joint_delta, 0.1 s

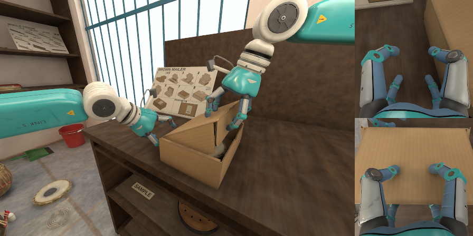R joints 69 55 -58 110 -102 76 -28, 485 -155 128, 22 27 -94, 13 -96 -24, 73, tips 0 -42 123, 44 0 123, 0 44 123, -44 0 123. L joints 55 31 -57 92 -136 44 -25, 567 11 48, 52 -59 -63, -23 -80 55, 72, tips 0 43 123, 43 0 123, 0 -43 123, -43 0 123. Torso joints 373. Base. Head -5 21. Camera 170 -8 244, 93 -7 -35, -8 -100 0

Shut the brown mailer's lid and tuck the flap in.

R492502498502492491497485t500502500i496500500m500496500r503500500 L500500500499501499499501i500500500m500500500r500500500 B500500500
